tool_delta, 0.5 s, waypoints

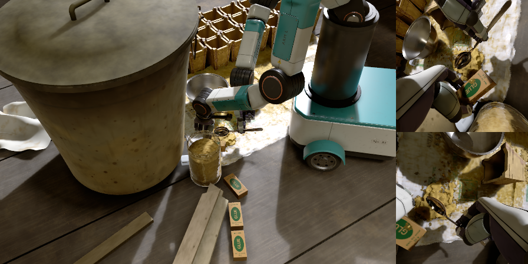R 113 1138 1084, 1 76 -65, 13 64 76, 0, tips 15 42 121, 23 54 121, 6 55 122, -8 29 64, -17 31 56. L -22 1147 1030, -17 89 -42, -11 -44 -89, 36, tips 15 -19 122, 24 -71 123, 6 -71 122, -8 -28 65, -16 -31 57. Camera 1204, -3 72 69, 100 4 0

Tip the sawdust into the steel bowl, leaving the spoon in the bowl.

R499499500500500500500t501512495i499494498m500496498r500500499l500500501 L505492520500500500485t501490498i499508499m500504499r500500498l501500501
